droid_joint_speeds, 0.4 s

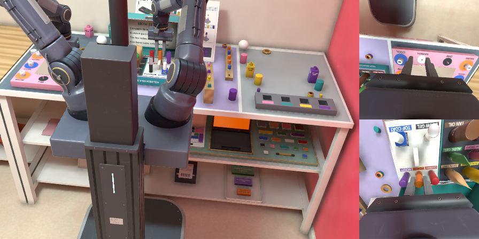R joints -13 58 7 70 -29 61 34, 571 -48 880, 0 0 -100, 1 100 0, 20. L joints 76 14 67 128 -44 51 20, 311 309 927, 0 0 -100, -1 100 0, 32. Torso joints 515. Base. Camera -1074 -245 1749, 79 4 -61, 9 -100 5

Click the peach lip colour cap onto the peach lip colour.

[0.01, 0.04, -0.01, 0.00, -0.01, -0.04, 0.00, 1.00, 0.00, 0.00, 0.00, 0.00, 0.00, 0.00, 0.00, 0.71, 0.000, 0.000, 0.000, 0.000]
